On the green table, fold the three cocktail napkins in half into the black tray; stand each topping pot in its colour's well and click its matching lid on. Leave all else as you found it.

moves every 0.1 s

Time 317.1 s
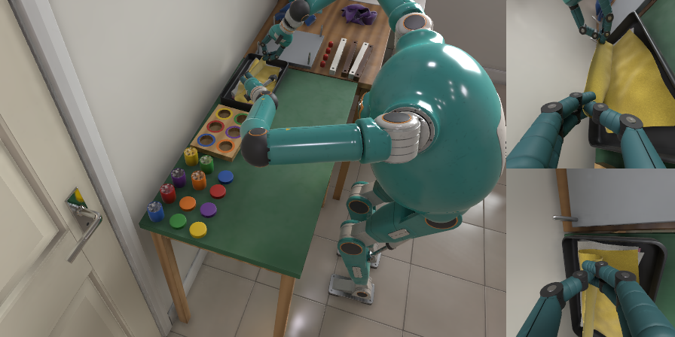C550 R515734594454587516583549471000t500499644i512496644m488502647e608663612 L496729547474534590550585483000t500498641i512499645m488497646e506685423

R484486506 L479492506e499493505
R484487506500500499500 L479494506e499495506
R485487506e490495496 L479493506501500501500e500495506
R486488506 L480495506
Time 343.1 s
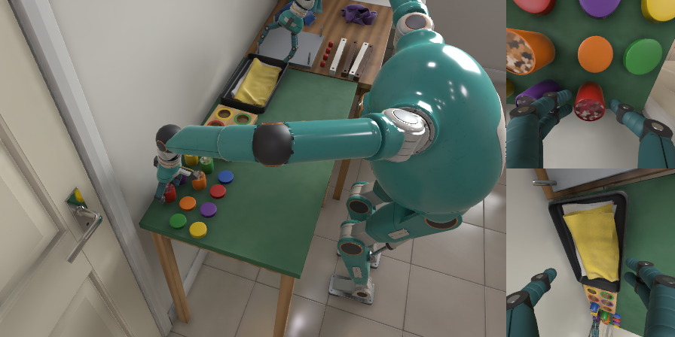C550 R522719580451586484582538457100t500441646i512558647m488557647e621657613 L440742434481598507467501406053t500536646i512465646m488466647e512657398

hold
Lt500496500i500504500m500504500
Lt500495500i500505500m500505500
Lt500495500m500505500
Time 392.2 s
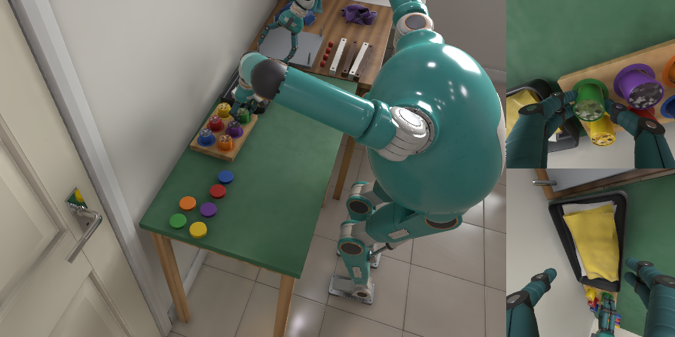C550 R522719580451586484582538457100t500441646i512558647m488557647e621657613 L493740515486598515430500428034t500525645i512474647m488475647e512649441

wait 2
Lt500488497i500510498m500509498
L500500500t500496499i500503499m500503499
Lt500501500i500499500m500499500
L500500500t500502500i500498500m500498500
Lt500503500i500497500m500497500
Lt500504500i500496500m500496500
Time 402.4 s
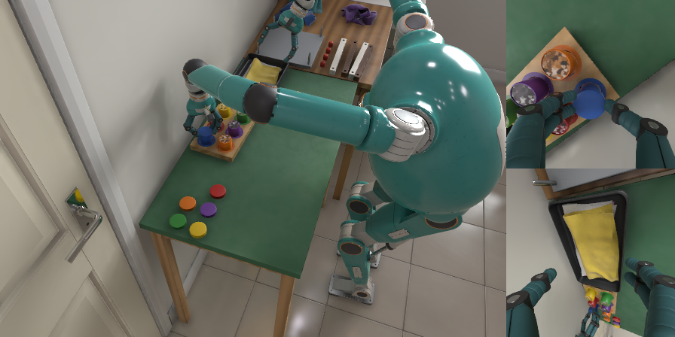C550 R522719580451586484582538457100t500441646i512558647m488557647e621657613 L464735490502600502410503457038t500527644i512473646m488471646e508659432

L500503500
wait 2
L501505500
L501506500
L501508500
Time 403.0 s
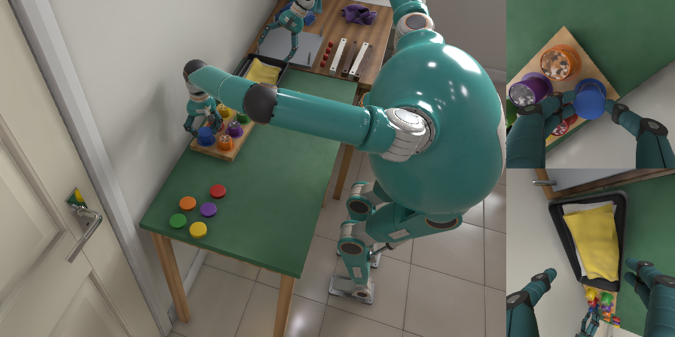C550 R523719580451586484582538457100t500441646i512558647m488557647e621657613 L464735490501600503410502457038t500527644i512473646m488471646e508659432

L501509500
hold
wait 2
L501504500
L501500500
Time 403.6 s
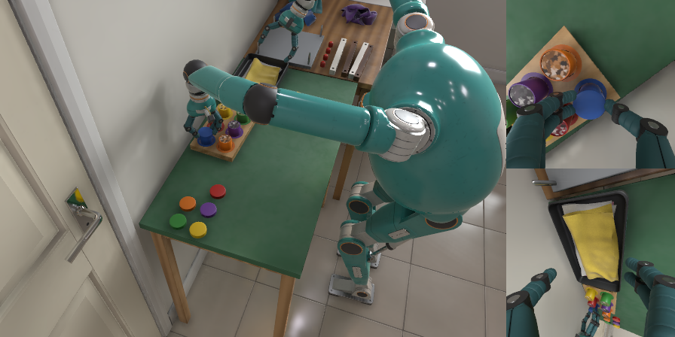C550 R523719580451586484582538457100t500441646i512558647m488557647e621657613 L464736490501600503410502457038t500527644i512473646m488471646e508659432

L500497500
L500494500
L500492500
L500493500
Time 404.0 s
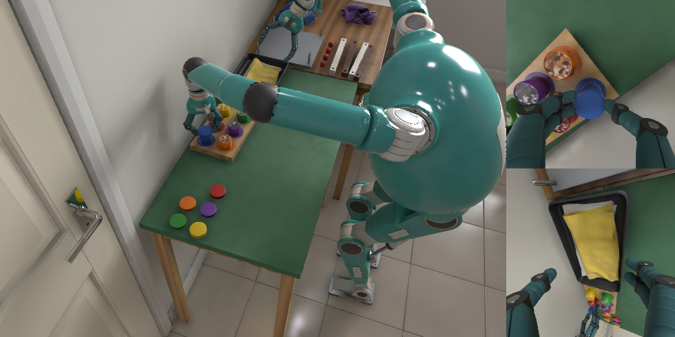C550 R522719580451586484582538457100t500441646i512558647m488557647e621657613 L464733490502600502410502457038t500527644i512473646m488471646e508658432

L500496500
hold
hold
hold
Lt500469487i500527490m500528490
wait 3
L500502500
L500505500
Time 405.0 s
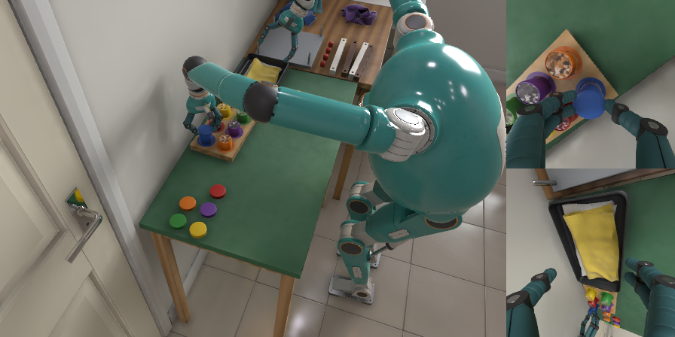C550 R522719580451586484582538457100t500441646i512558647m488557647e621657613 L464733490502600502410502457038t500527644i512473646m488471646e508657432

L500507500
L500506500
L501504500
L501503500
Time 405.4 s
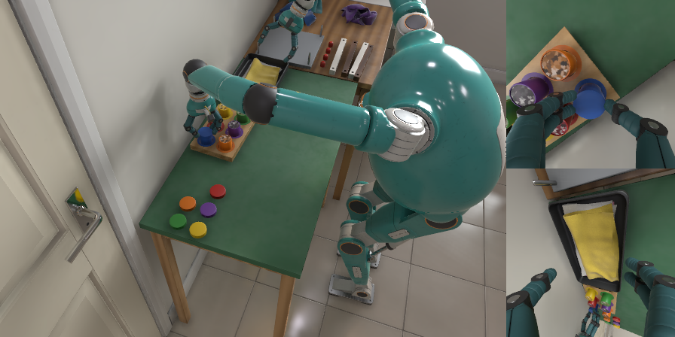C550 R522719580451586484582538457100t500441646i512558647m488557647e621657613 L464735490502600502410502457038t500527644i512473646m488471646e508659432

L500502500
hold
L500502500
hold
Lt500476492i500521494m500521494
L500501500t500492498i500507498m500508498
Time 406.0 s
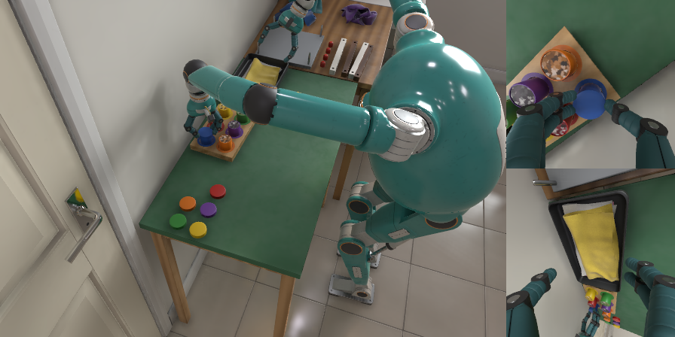C550 R523719580451586484582538457100t500441646i512558647m488557647e621657613 L464735490502600503410503457038t500528644i512473646m488471646e508659432

L500500500t500501500i500499500m500499500
Lt500502500i500498500m500498500
L500500500t500502500i500497500m500497500
Lt500503500i500496500m500496500
Lt500510500i500490500m500491500
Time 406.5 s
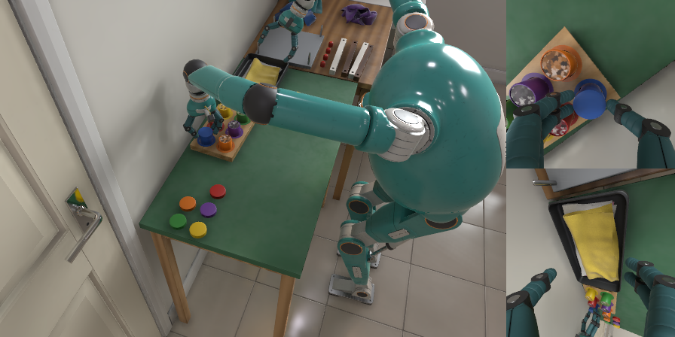C550 R522719580451586484582538457100t500441646i512558647m488557647e621657613 L464735490502600502410502457048t500532645i512468646m488467646e508659432

Li500492500m500493500
hold
L500499500
L500492500
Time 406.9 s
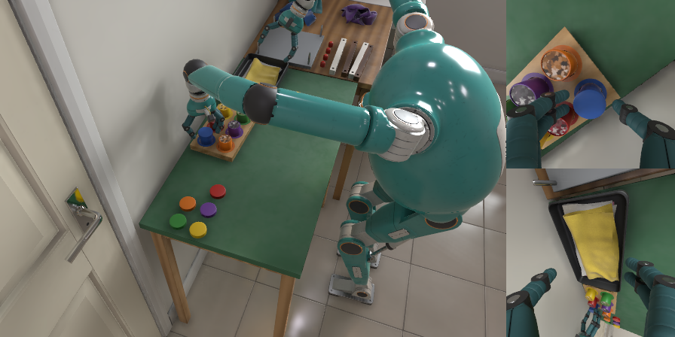C550 R522719580451586484582538457100t500441646i512558647m488557647e621657613 L464735490502600502410502457062t500540645i512462646m488461646e508659432

L500484499t500500501
L501481495
L503483488
L505488479
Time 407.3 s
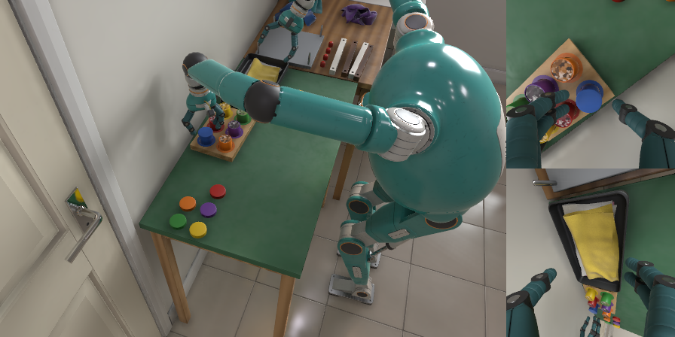C550 R522719580451586484582538457100t500441646i512558647m488557647e621657613 L465727486501600503410502457062t500540646i512461646m488461646e509654429

L507493472499500500500e504487472
L508498467e505488469
L508499465e506490467
L509501462499500500500
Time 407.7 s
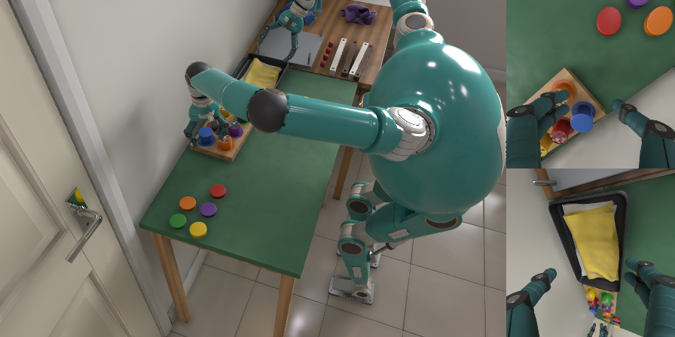C550 R522719580451586484582538457100t500441646i512558647m488557647e621657613 L468727471501600502410502457062t500540646i512461646m488461646e511649415

L510502461
L509501462
L509502464499500500500
L508503467
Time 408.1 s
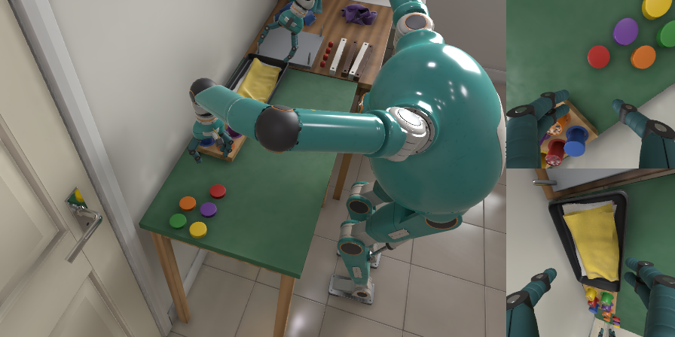C550 R522719580451586484582538457100t500441646i512558647m488557647e621657613 L472728455501600501410501457062t500540646i512461646m488461646e515647400

L507504471499500500500
L506509475
L506516479
L505522481
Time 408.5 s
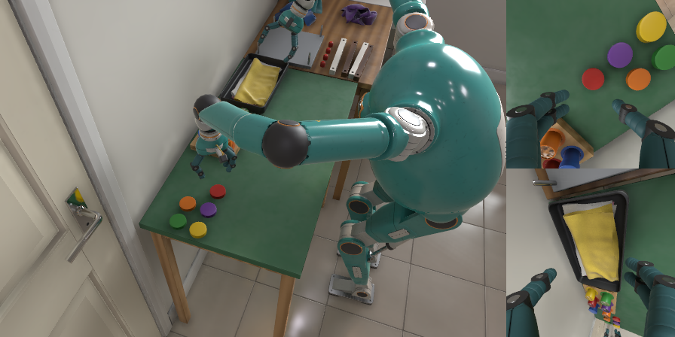C550 R523719580451586484582538457100t500441646i512558647m488557647e621657613 L475733444501600500410501457062t500540646i512461646m488461646e518649390

L504524484500500500500e502504493
L503522488e501506494
L503518492e500506496
L502511495
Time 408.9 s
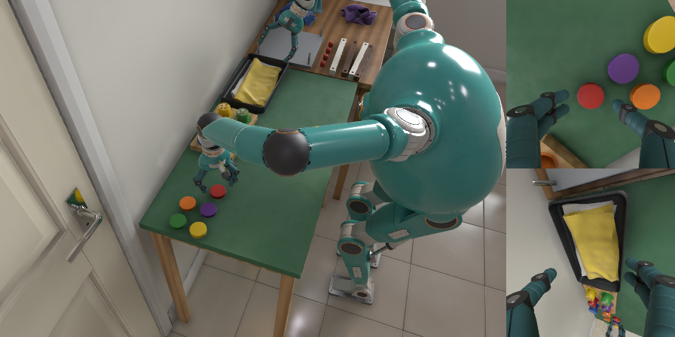C550 R522719580451586484582538457100t500441646i512558647m488557647e621657613 L476742439501600500410501457062t500540646i512461646m488461646e519651387

L500503498
hold
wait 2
L499502500
L499504501
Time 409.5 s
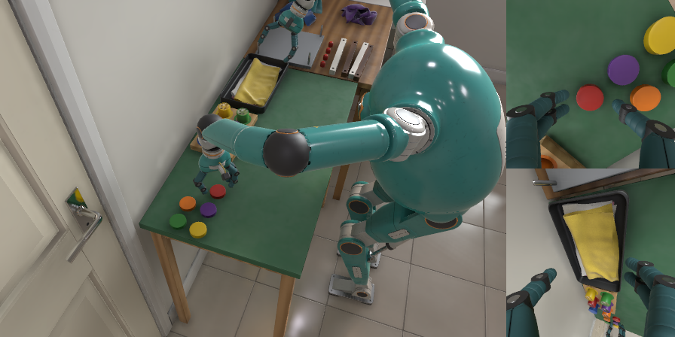C550 R522719580451586484582538457100t500441646i512558647m488557647e621657613 L476742439500600500410500457062t500540646i512461646m488461646e518652387

L500505501
L500506501
L500507501
L500507500
